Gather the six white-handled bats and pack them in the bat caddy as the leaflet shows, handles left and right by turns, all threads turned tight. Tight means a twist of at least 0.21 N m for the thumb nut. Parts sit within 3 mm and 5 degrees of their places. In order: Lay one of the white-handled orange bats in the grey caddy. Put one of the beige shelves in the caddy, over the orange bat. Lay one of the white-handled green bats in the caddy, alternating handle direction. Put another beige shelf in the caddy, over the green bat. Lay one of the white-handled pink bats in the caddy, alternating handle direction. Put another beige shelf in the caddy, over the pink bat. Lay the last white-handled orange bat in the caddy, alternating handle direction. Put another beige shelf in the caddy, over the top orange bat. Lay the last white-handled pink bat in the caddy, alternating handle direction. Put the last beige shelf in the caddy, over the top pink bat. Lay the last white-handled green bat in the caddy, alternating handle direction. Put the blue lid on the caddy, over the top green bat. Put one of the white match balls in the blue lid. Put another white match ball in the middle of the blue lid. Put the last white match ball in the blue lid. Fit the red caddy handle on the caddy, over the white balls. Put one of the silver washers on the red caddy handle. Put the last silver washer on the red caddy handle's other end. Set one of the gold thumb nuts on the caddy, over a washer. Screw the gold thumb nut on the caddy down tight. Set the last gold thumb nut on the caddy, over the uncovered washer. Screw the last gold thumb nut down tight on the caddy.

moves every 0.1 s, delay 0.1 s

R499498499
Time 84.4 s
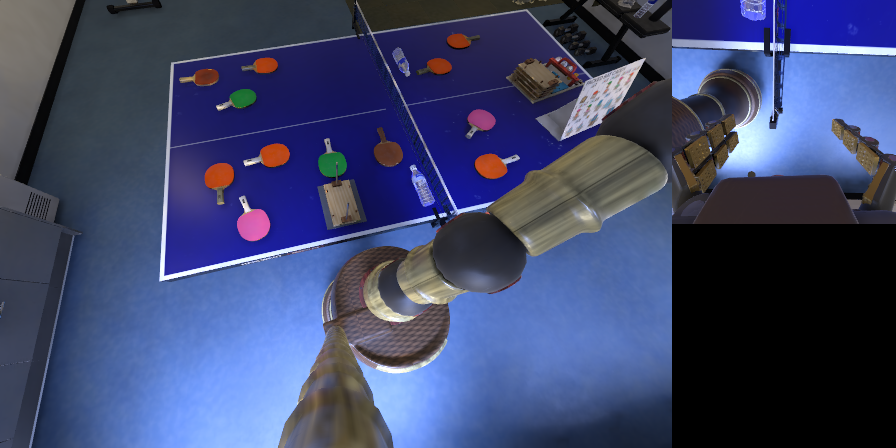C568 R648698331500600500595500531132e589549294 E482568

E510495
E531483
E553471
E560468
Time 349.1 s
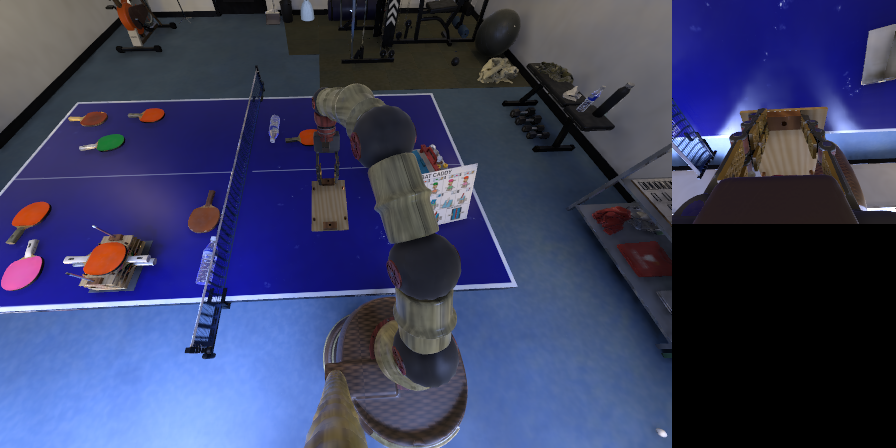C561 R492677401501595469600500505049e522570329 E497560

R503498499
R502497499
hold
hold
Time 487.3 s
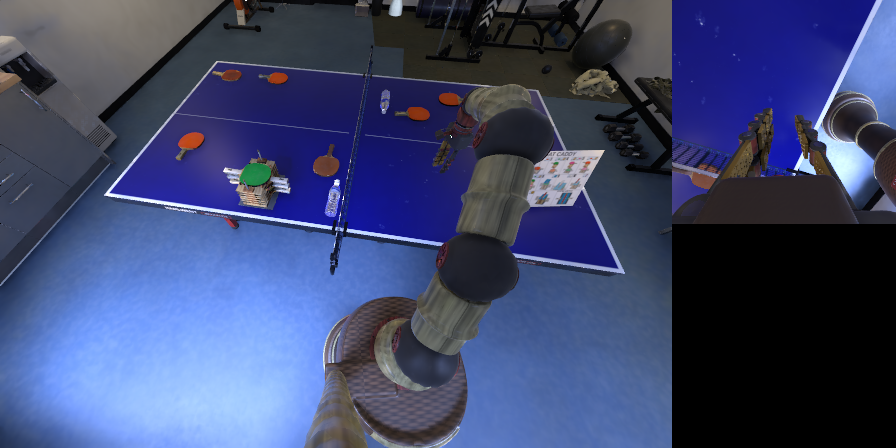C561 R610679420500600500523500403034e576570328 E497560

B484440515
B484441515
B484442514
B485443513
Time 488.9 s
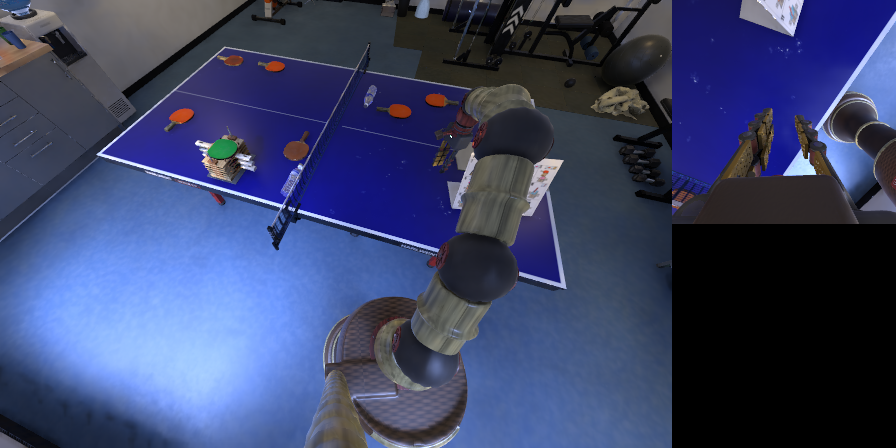C561 R610679420500600500523500403034e575570328 E497560

B493474506
B494477505
B494480505
B495484504
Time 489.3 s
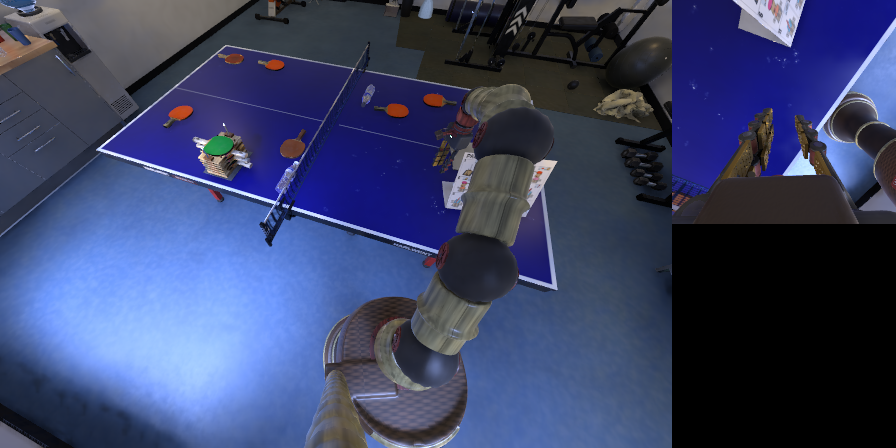C561 R610679420500600500523500403034e575570328 E497560

B497487503
B498491502
B498494502
hold
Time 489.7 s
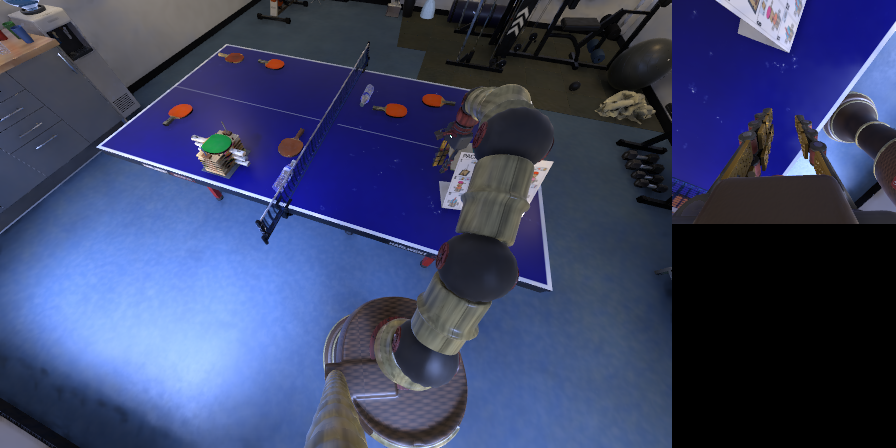C561 R609679420500600500523500403034e575570328 E497560

B499498501
B499496501
B498492502
B497489503
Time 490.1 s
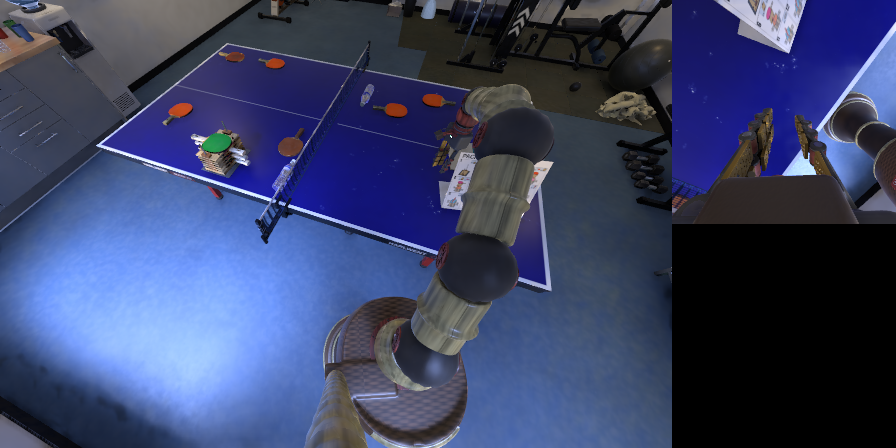C561 R610679420500600500523500403034e576570327 E497560

B496485503
B495482504
B494478505
B493475506
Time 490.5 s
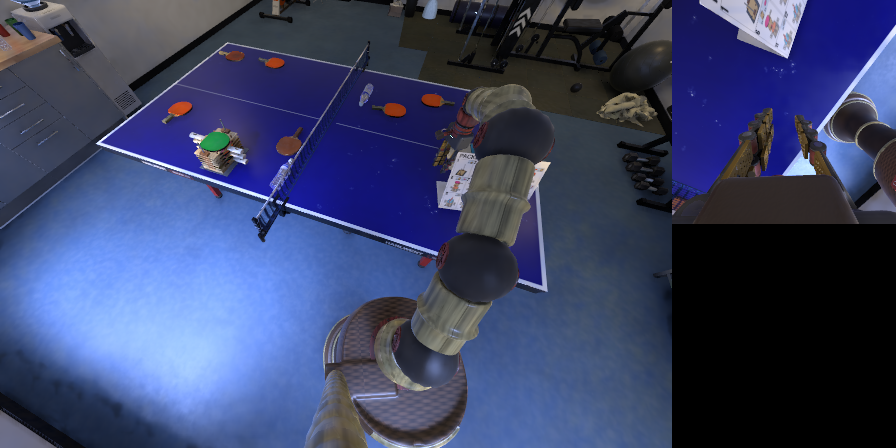C561 R610679420500600500522500403034e576570327 E497560

B492472507
B491469508
B490466508
B489463509
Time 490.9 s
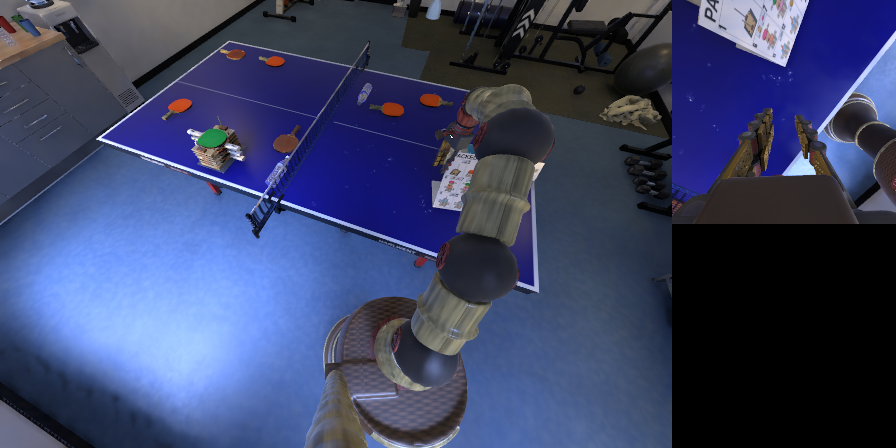C561 R610679420500600500522500403034e576570327 E497560

B488460510
B488457510
B488455511
B487453512
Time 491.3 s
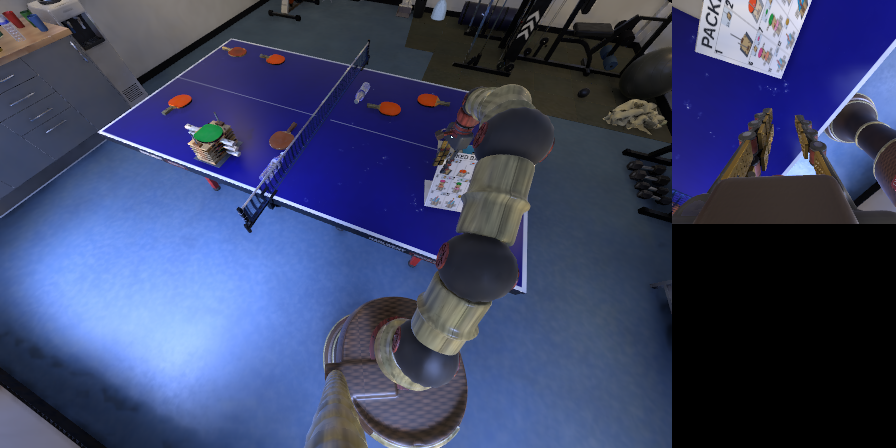C561 R610679420500600500523500403034e576570327 E497560

B486451512
B485448512
B485446513
B485445513
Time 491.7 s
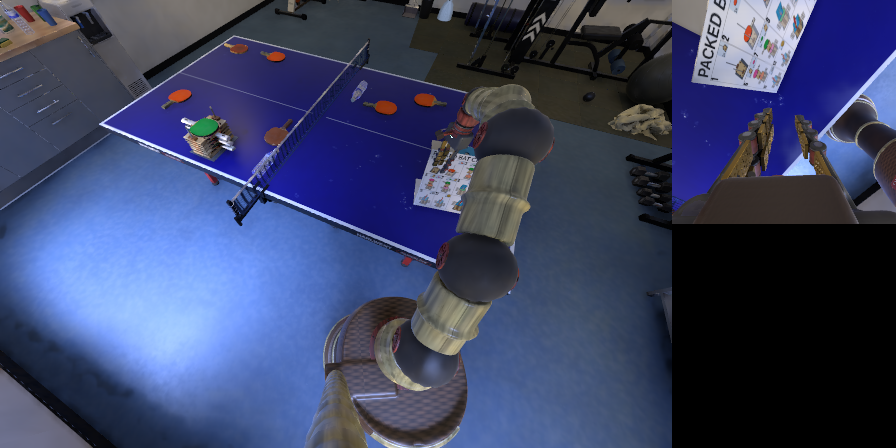C561 R610679420500600500523500403034e576570327 E497560

B484444514
B484442514
B484441514
B483440515
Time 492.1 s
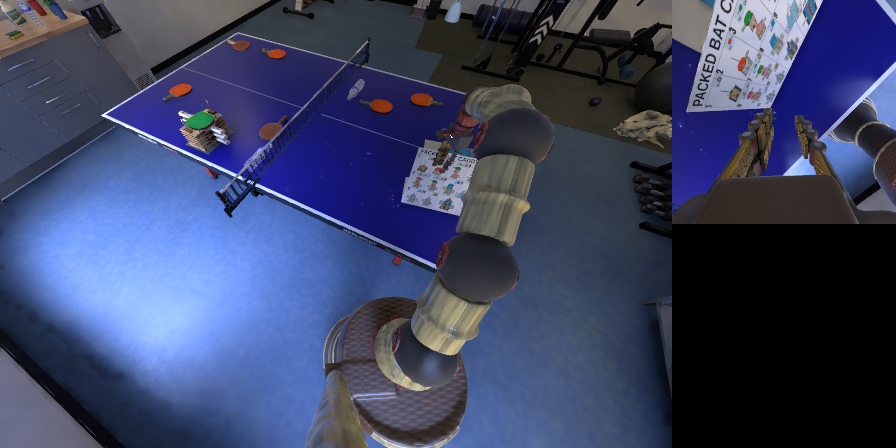C561 R610679420500600500523500403034e576570327 E497560

B483439515
B483439515
B483439515
B483439515
